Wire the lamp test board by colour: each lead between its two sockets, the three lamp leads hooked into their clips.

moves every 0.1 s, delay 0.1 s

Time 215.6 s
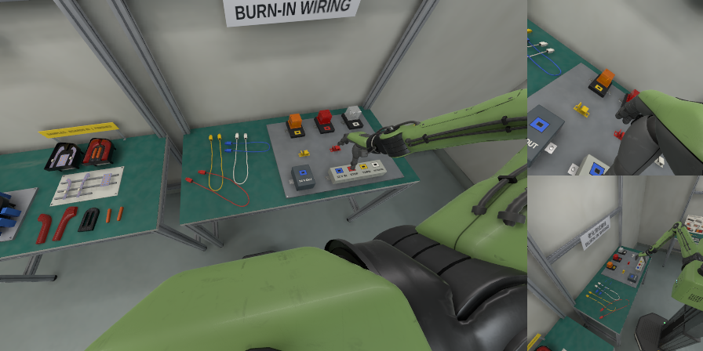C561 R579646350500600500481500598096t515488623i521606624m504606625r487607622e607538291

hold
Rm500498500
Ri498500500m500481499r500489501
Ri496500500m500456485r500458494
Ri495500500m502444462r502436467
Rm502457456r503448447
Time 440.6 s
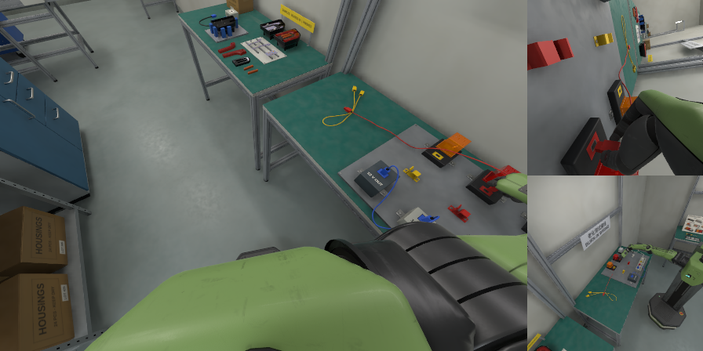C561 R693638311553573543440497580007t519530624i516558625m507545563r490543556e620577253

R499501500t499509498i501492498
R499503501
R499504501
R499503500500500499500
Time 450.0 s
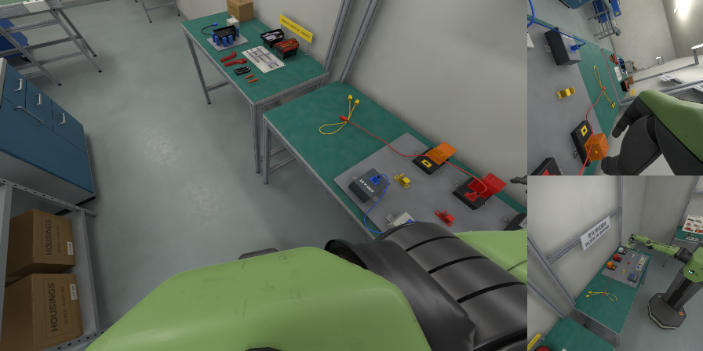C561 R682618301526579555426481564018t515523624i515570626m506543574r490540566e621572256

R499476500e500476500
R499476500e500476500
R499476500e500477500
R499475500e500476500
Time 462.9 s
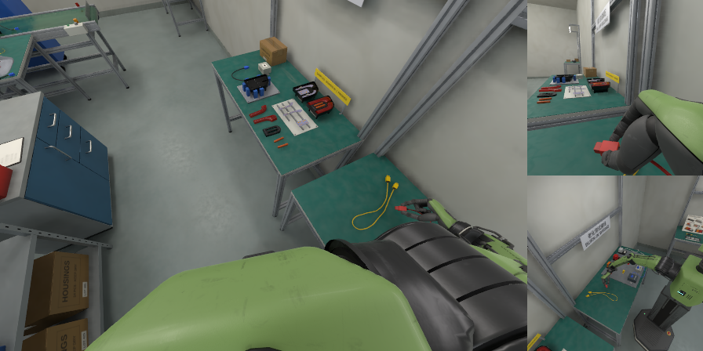C561 R636669302447579531511470595007t517530625i516558626m507545563r490543556e614592239

R497482489500483493500
R497483489500483493500
R497484490499483493500
R497484491499483493500
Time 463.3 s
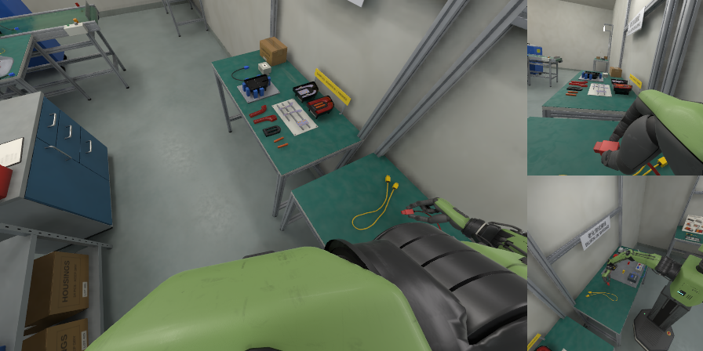C561 R635662297450585518484471594007t517530625i516558626m507545563r490543556e618583240

R497485492499483494500
R496485494499483494500
R496485496499483494500
R496486497499482494500
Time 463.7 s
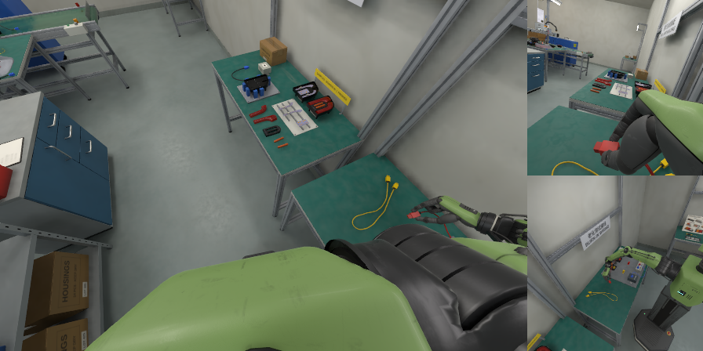C561 R634656294456590505459475588007t517530625i516558626m507545563r490543556e621575245

R496486499498482494500
R495487502498482495500
R494486506499482495500
R493487508499482496500
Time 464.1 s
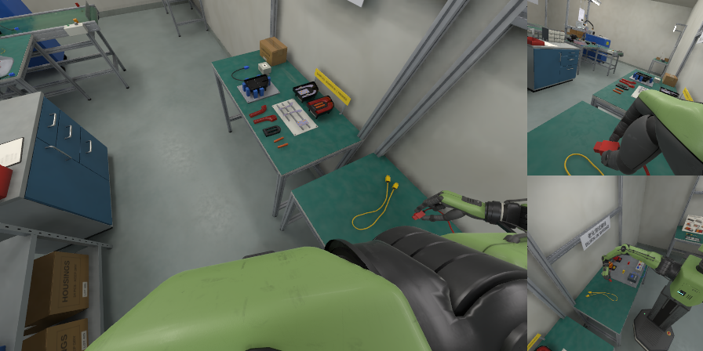C561 R633651294463593493437481575007t517530625i516558626m507545563r490543556e622567252

R492487511499482496500
R491488513498483497500
R494492509499489498500
R497497504
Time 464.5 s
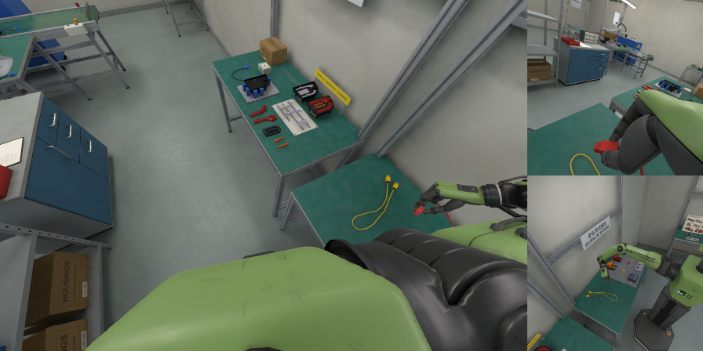C561 R630646298471594483420486558007t517530625i516558626m507545563r490543556e621561262

hold
hold
hold
hold
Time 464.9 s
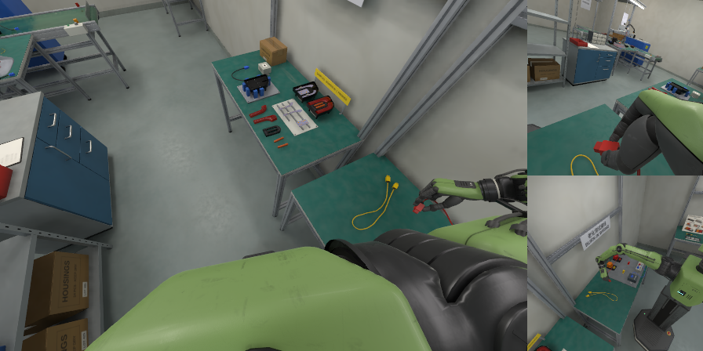C561 R630646298472594483419486557007t517530625i516558626m507545563r490543556e621561262

hold
hold
B500500498
B500500492
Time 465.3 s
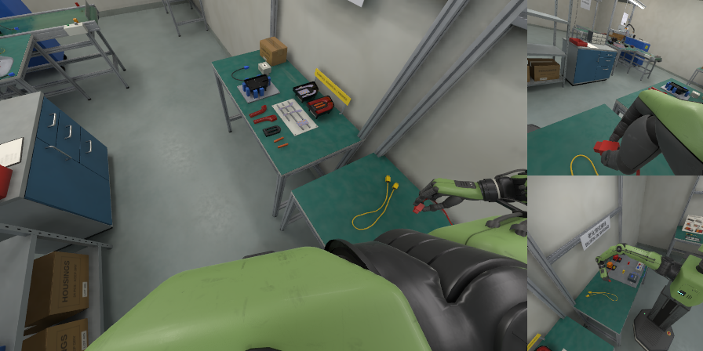C561 R630646298472594483419486557007t517530625i516558626m507545563r490543556e621561262

B500500482
B500500471
R501499498 B500500461
B500500453
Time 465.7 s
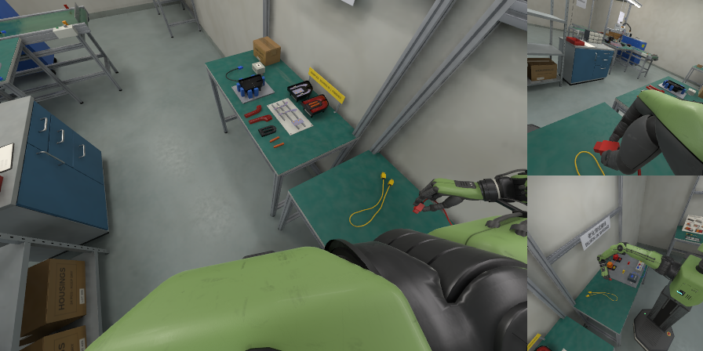C561 R630646298472594483419486557007t517530625i516558626m507545563r490543556e622561260

B500500445
R500500499 B500500438
B500500431
B500500425
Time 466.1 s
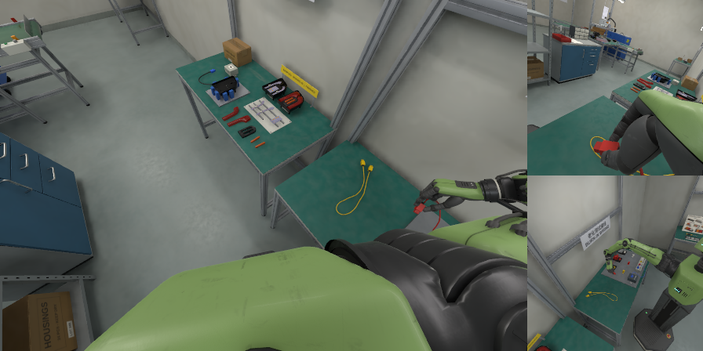C561 R630646298472594483419486557007t517530625i516558626m507545563r490543556e622561259

R500500499 B500500421
B500500417
B500500415
B500500413
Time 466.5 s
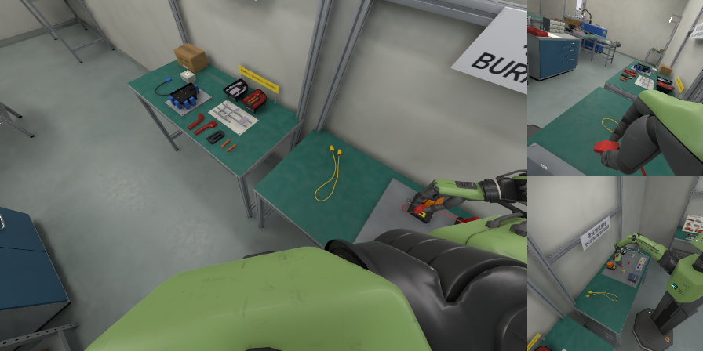C561 R630646297472594483419486557007t517530625i516558626m507545563r490543556e622561258

B500500414
R500500500 B500500414
B500500417
B500500419
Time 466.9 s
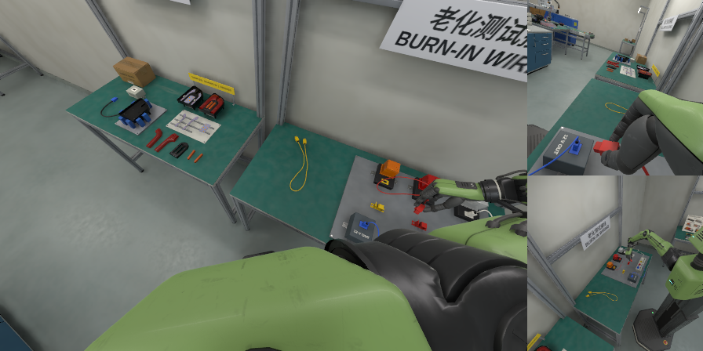C561 R630646297472594483419486557007t517530625i516558626m507545563r490543556e622561258

B500500425
B500500430
B500500437
B500500444
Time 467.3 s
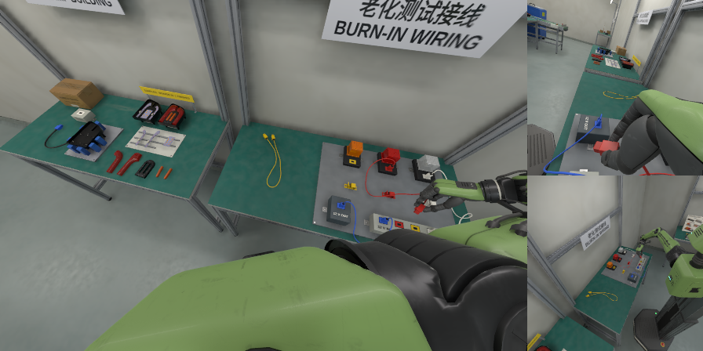C561 R630646297472594483419486557007t517530625i516558626m507545563r490543556e622561259

R499500501 B500500453
B500500461
B500500470
R499499501 B500500480
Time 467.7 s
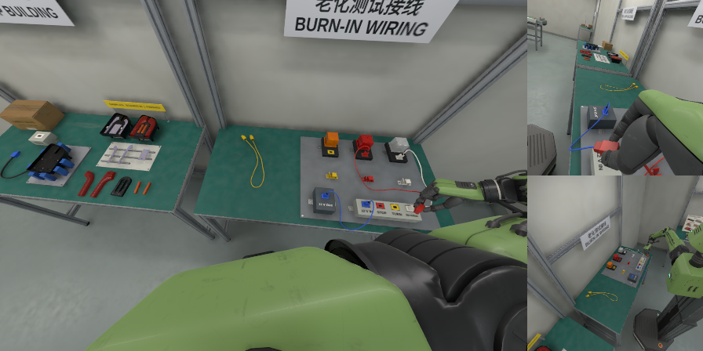C561 R630646298472594483419486557007t517530625i516558626m507545563r490543556e621561261

R499499502 B499500490
B494500498
R499500501 B482500501
B466500501
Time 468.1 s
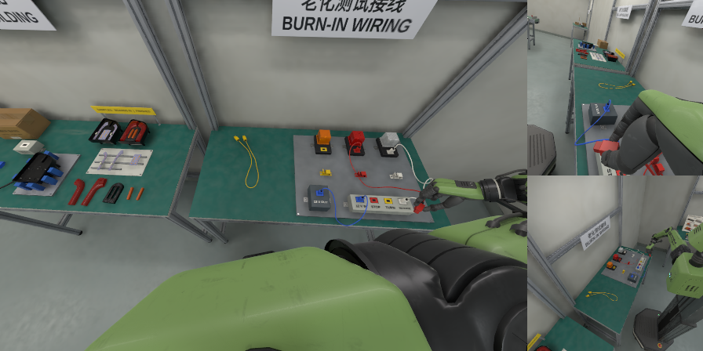C561 R630646298472594483419486557007t517530625i516558626m507545563r490543556e622560260

B452500501
Rt499510497i502490496 B444500501
Rt499509498i501491497 B441500501
B445500501
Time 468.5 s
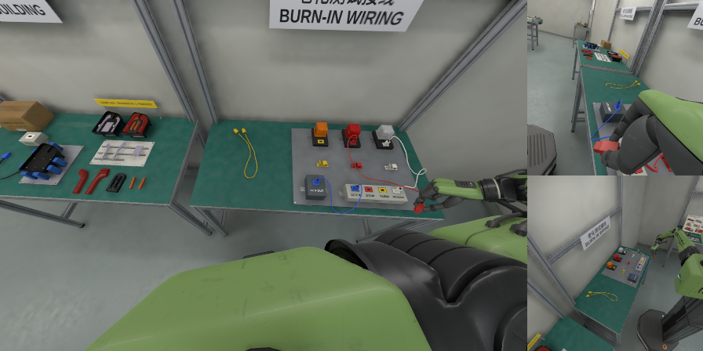C561 R630646298472594483419486557006t517530625i516558626m507545563r490543556e622561260

B455500501
Rt501509498 B469500500
B485500500
B497500507
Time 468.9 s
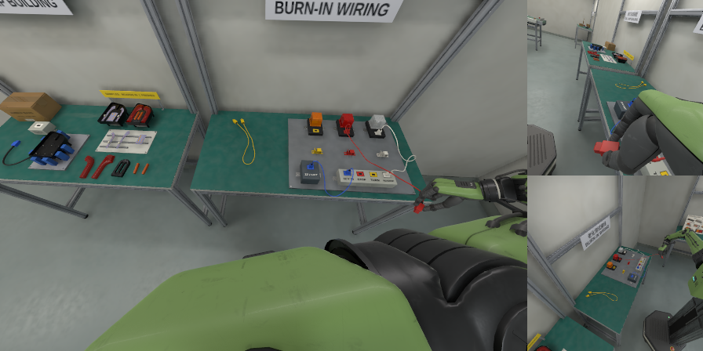C561 R630646298472594483419486557007t516530625i516558626m507545563r490543556e621561263

B502500520
R498500504 B501500537
R498500502 B500500552
R498499500 B500500564
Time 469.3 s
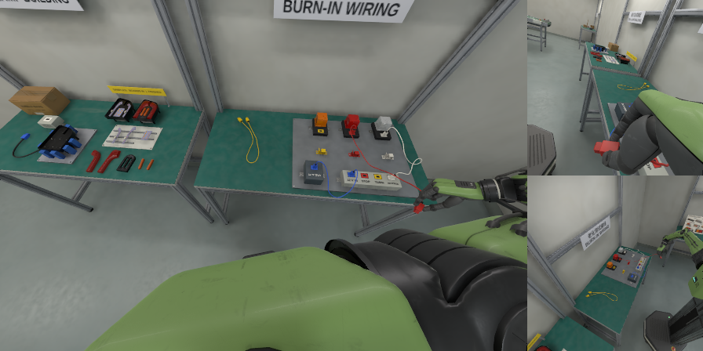C561 R630646298471594483419486557007t516530625i516558626m507545563r490543556e620561264

B500500572
B500500575
R499500502 B500500575
B500500571
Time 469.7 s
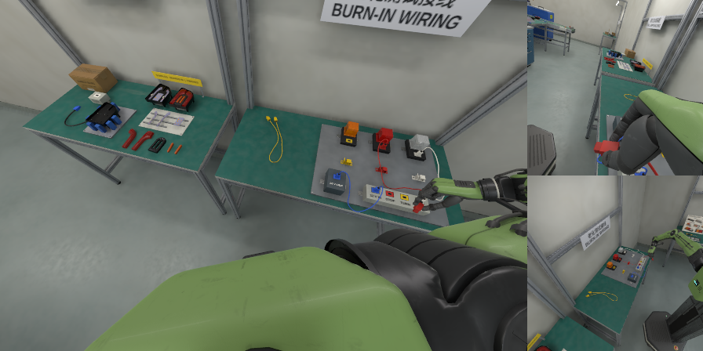C561 R630646298472594483419486557007t516530625i516558626m507545563r490543556e620560265

Rt502509497 B500500564
B500500553
B500500539
R501500499 B500500524
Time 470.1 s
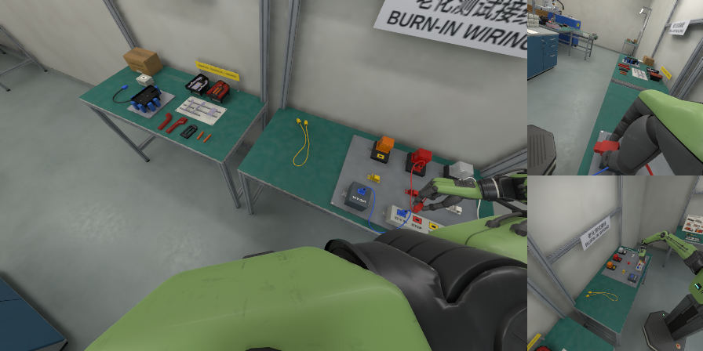C561 R630646298472594483419486557006t517530624i516558626m507545563r490543556e621560264

R502500498
R502500497
hold
hold
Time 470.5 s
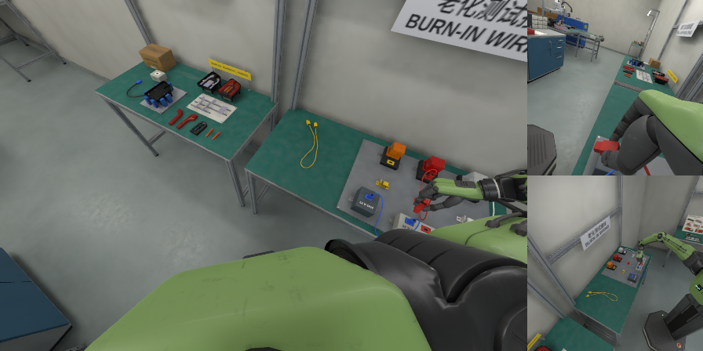C561 R630646298472594483419486557006t518530624i516558626m507545563r490543556e621561262

hold
hold
R500498500
R500493499e500494500
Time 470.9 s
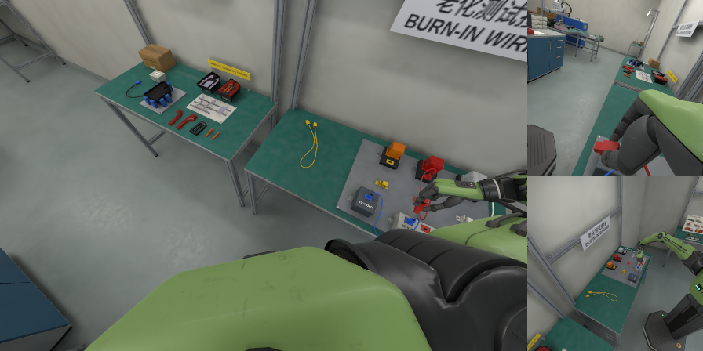C561 R630646298472594483419486557006t518530624i516558626m507545563r490543556e621561262

R500488500e500488500
R499487500e500486500
R498492500e500491500
R499497500
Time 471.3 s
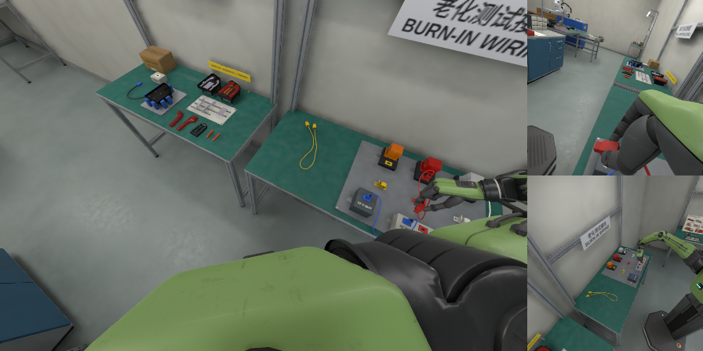C561 R630646298472594483419486557006t518530624i516558626m507545563r490543556e621560262

hold
hold
hold
hold
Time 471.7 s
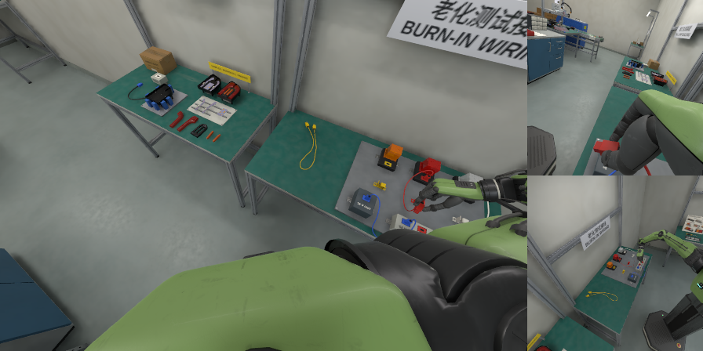C561 R630646298472594483419486557006t518530624i516558626m507545563r490543556e621561262

hold
R511489489505496502500
R522478478511492504500t500508498
R527475472514490503500t500509498i502490497
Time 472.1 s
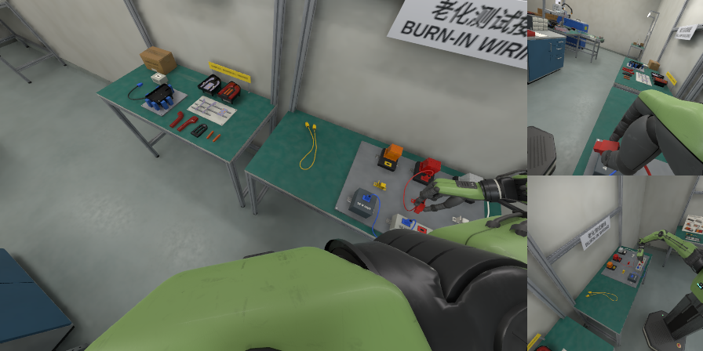C561 R633643295471595486417482553006t518530624i516558626m507545563r490543556e622562260

R524478473515491501500t500511498i502488496
R522482477516492499500t500513497i502487495
R520486481516493497500t500515495i502485494
R519489485516494495500t501517494i503484493
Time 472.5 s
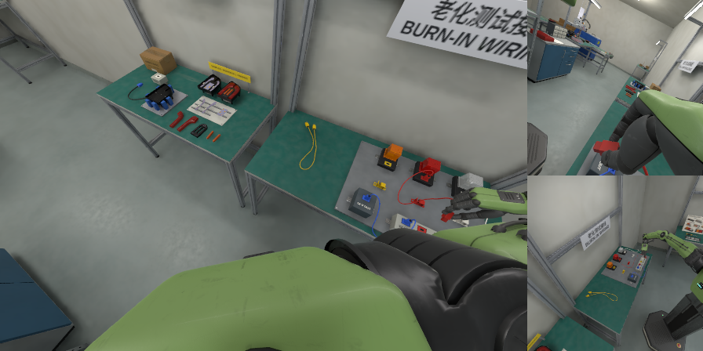C561 R643635286470595504412471537006t517530625i516558626m507545563r490543556e622565255

R518492487516494494500t501515495i503486494
R517493490516495493500t500509498i501491497m500501499r499501499
R515495492515495493500t500508498i501492498
R514496493515495492500
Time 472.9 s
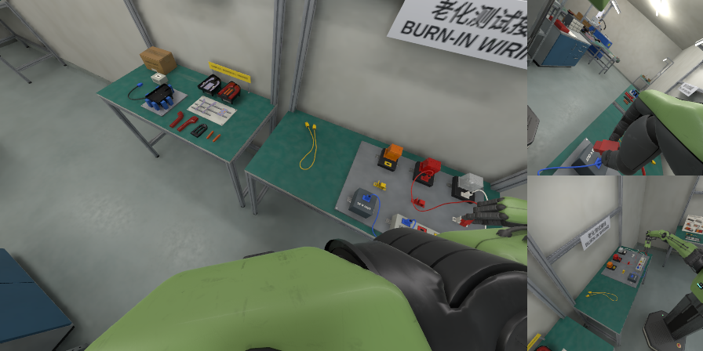C561 R650632282477595521407472525006t517530624i516558625m507545563r490543556e622567252

R513497494515495491500r500500501
R513497496515495491500
R512498498515496491500
R511499500514496491500
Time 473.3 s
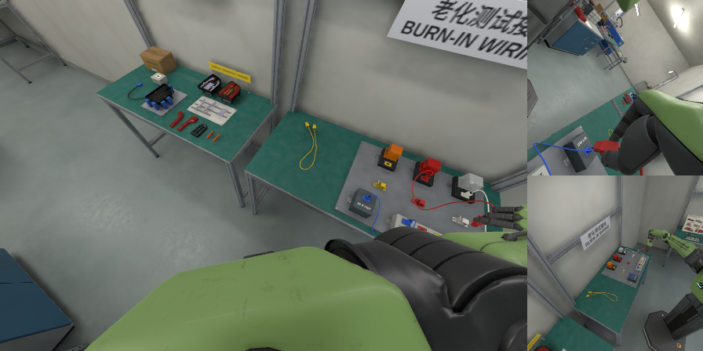C561 R657630281487590542403480512007t517530624i516558626m507546562r489543556e622569249

R509501501513496491500
R508501503511497492500
R507502504510498493500
R505503505509498493500
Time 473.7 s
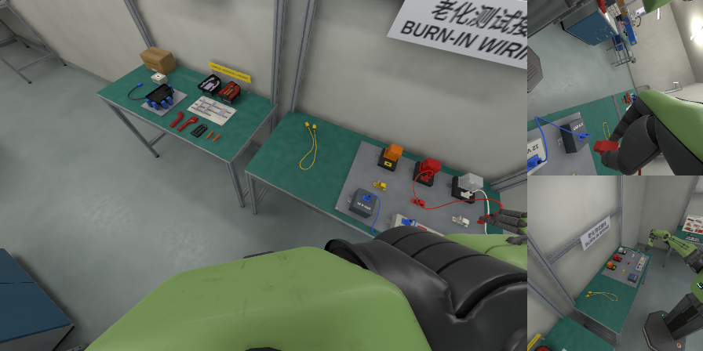C561 R661630282494582557401490504007t517530624i516558626m507546562r489543556e622571248

R504503505508498494500
R504502506506499495500
R503502505505499496500
R502501503503499497500
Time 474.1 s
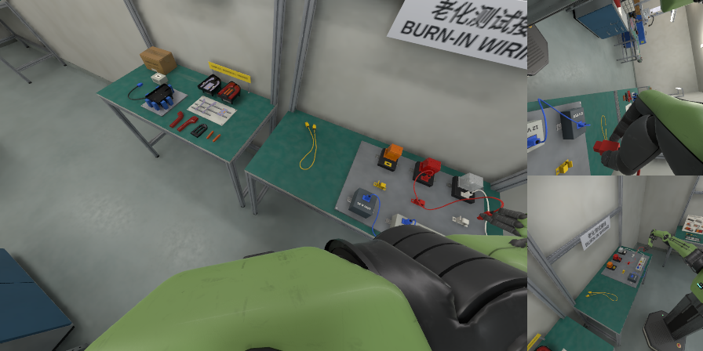C561 R663631285499576565400498501007t517530624i516558626m507546562r489543556e621573247

hold
hold
hold
R501506500501504500500
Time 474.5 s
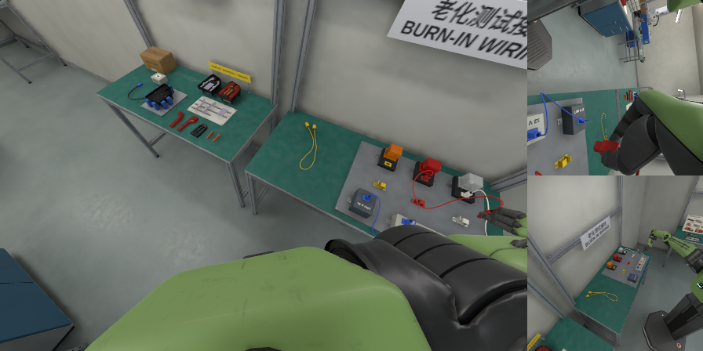C561 R663631285500575567400499500007t517530624i516558626m507546562r489543556e621573247

R503513499502507500500
R505522498503512500500
R506528498503515500500
R506532498503516501500
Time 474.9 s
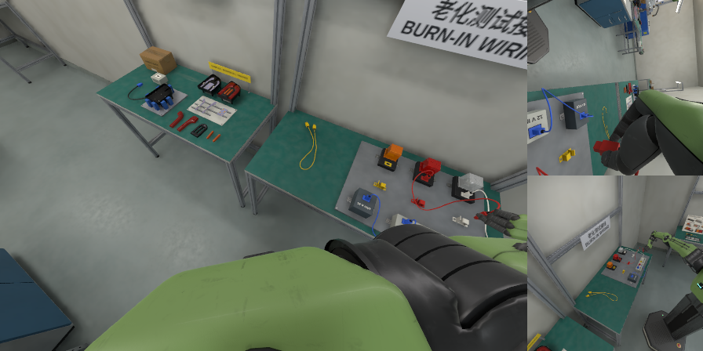C561 R665638285508573568401499512007t517530624i516558626m507546562r489543556e620578244

R505533499503516501500m500500501
R503533500503516501500t500510498i501490497
R501531501502515502500t500509498i501491497
R500525501501512502500t500510497i502489496
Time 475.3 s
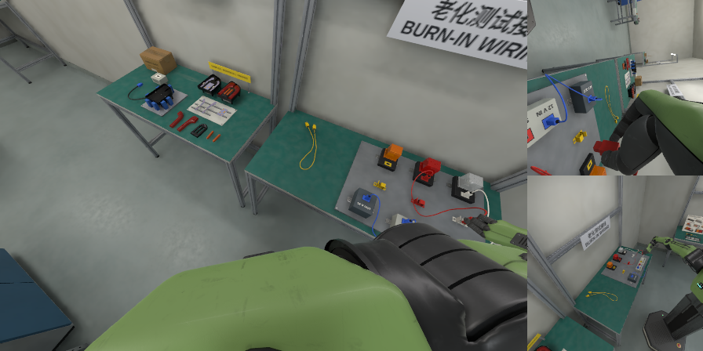C561 R668651285522570568406496534007t517530625i516558626m507545563r489543556e617586241

R500518500501508501500t500509498i501491497
R500509500
R500503500500502500500i501492497
hold
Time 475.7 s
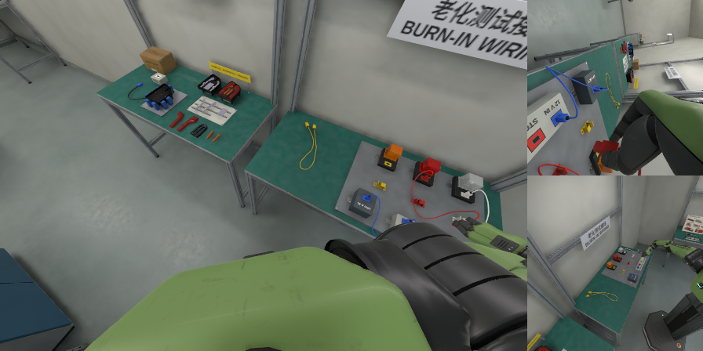C561 R668657285527570566410494543007t517529625i516558626m507546563r489543556e616589240

hold
hold
R500504500e500504500
R500511500e500511500
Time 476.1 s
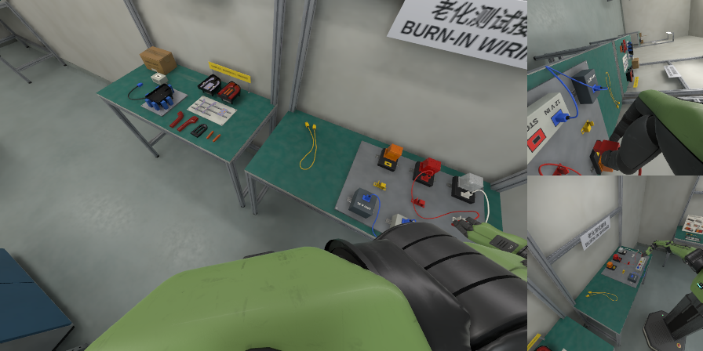C561 R668658285528570566410494544007t517530625i516558625m507546563r489543556e616590240

R499519500e500519500
R500525500e500522499
R500528500e499525499
R501527500e500525499
